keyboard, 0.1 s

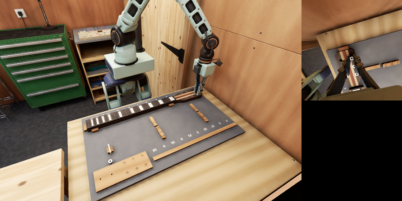R 269 504 692, 0 100 -1, 41 -1 -91, 13. Base. Camera 561, 0 64 77, 100 1 0

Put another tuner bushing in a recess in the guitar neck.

> a1 f3 x13
